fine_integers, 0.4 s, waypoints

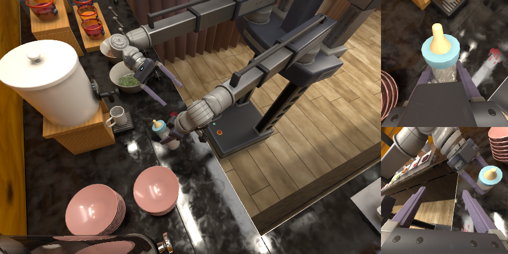R 710 189 217, -47 80 -38, 75 13 -65, 80. L 772 279 96, 33 -33 -88, -70 -71 0, 46. Camera 868 594 715, -28 -43 -86, -90 43 8
71048,18938,21656,-15477,-12074,-1779,7981,77155,27911,9636,26655,-10936,6637,4563

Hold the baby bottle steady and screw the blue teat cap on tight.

70985,18987,21719,-15421,-12077,-1812,7981,88574,27065,13932,26900,-6006,11199,3610
